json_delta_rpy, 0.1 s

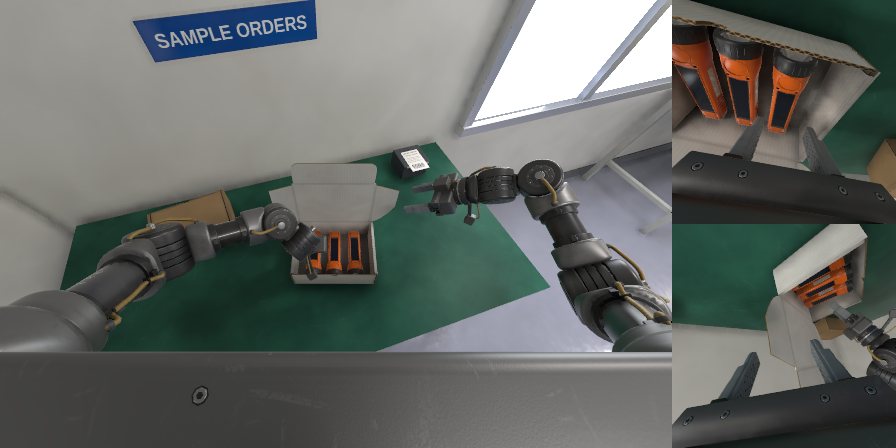R 579 -220 257, 32 71 -63, -90 43 3, 71. L 509 81 99, 41 -2 -91, 1 100 -2, 55. Base. Head 0 57. Camera 120 0 841, 54 0 -84, 0 -100 0

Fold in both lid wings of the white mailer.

{"left": {"position": {"x": -2.3, "y": 12.1, "z": 16.6}, "rotation": {"roll": -2.1, "pitch": 2.7, "yaw": -2.5}, "grip": 0.56}}
